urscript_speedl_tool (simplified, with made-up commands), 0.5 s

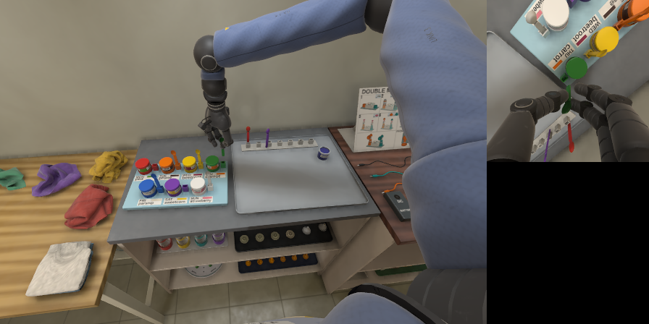R -92 567 644, -1 100 8, -71 -6 70, 2, tips 0 -10 175, 15 20 178, -15 10 175. Base. Head -15 46. Camera 720, 0 72 69, 100 0 0

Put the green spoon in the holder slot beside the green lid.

speedl(in_tool([0.006, 0.000, 0.011, 0.00, 0.00, 0.01]), a=5)
rq_move(255)
set_thumb([0.000, 0.000, 0.000])
set_index([0.000, 0.000, 0.000])
set_middle([0.000, 0.000, 0.000])
set_base([0.000, 0.000, 0.000])
set_head([0.00, 0.00])
